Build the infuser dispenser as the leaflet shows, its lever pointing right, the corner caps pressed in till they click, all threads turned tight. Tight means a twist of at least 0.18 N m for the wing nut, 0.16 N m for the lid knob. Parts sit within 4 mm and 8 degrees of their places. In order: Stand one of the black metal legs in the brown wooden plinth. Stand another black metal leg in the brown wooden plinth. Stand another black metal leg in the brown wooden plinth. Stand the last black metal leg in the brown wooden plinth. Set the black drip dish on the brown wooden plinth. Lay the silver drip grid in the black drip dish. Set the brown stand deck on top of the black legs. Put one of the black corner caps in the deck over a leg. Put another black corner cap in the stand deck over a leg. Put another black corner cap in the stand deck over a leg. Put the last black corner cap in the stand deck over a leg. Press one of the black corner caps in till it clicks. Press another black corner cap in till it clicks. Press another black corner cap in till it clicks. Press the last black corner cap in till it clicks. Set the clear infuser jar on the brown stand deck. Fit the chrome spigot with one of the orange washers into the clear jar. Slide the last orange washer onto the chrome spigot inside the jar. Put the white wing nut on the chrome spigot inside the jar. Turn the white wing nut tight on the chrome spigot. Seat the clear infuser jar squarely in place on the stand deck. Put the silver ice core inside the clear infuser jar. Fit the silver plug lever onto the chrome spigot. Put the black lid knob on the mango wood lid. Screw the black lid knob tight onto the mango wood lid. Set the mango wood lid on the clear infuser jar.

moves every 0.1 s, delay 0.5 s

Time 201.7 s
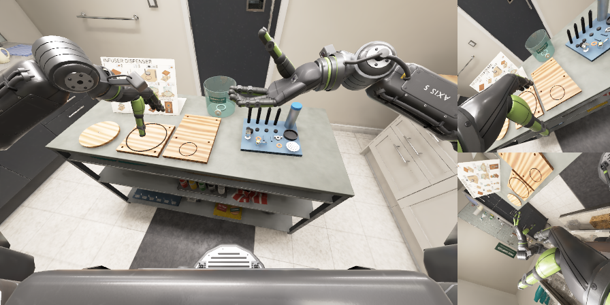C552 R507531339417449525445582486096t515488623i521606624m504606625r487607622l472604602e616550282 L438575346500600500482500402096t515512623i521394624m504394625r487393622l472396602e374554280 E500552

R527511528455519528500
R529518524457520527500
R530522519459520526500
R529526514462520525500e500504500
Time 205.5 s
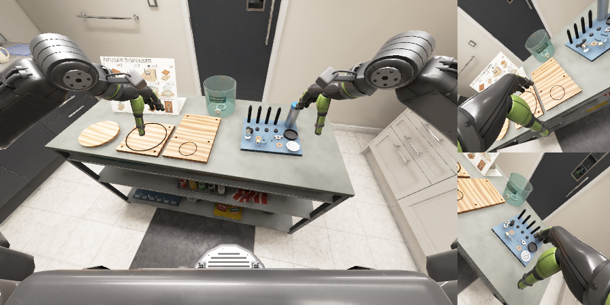C552 R558575345500600500483500599096t515488623i521606624m504606625r487607622l472604602e619553277 L438575346500600500482500402096t515512623i522395624m504394625r487418621l473408607e374553280 E500552

Lr500500499l501500498
Ri501500500r500492501l500499501 Ll500499497
Ri502500500m501500500r500462496l502480507
Ri502500500m502500500r502437471l505448499
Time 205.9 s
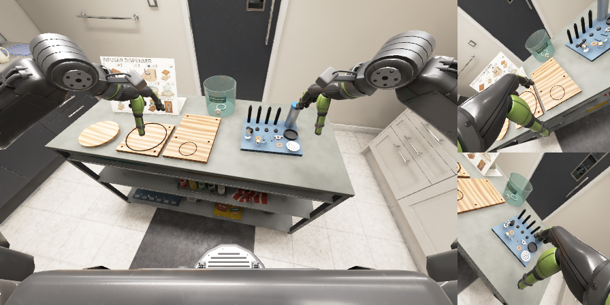C552 R558575345500600500483500599096t515488623i521606624m504606625r487607622l472604602e619553277 L438575346500600500482500402096t515512623i523394624m506394625r490460568l478462563e374553280 E500552

Rm502500500r502446450l507437471
Rr502473451l505458452
Rr501495472
Rl500500484
Rl501500498
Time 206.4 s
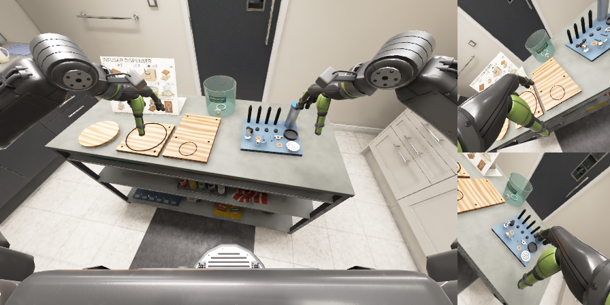C552 R558575345500600500483500599096t515488623i522605624m504606625r487581621l473592607e619553277 L438575346500600500482500402096t515512623i523394624m506394625r490460566l478461560e374553280 E500552

R495501503500498500500t500511501i501485501m500488500r500500499l501501497 L504501503500501500500t500489501i501515501m500512500
R486504510500494500500t500512501 L511504511500503500500t500488501
R475508518500489500500t500513501i500487500m500488500 L519509521500505500500t500487501i500513500m500512500
R466512526500485500500t500512500i500489500m500488500 L526512530500507500500t500488500i500511500m500512500
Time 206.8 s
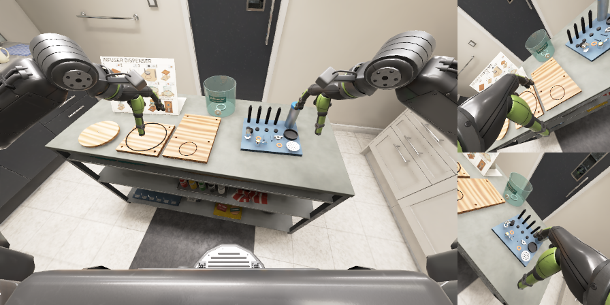C552 R558575345500600500483500599096t515488623i523606624m506606625r490540567l478539562e619553277 L438575346500600500482500402096t515512623i523394624m506394625r490460566l478461560e374553280 E500552

R460514531501483500500t500513500i500488500m500488500 L530514535500508500500t500487500i500512500m500512500
R459514531501482500500t500512500i500488500m500488500 L532515535500509499500t500488500i500512500m500512500
R459513530501481500500t500511500i500495500m500488500 L532514534501509499500t500489500i500505500m500512500
R459513529501482500500t500504500i500495500m500495500 L531513534501509500500t500496500i500505500m500505500
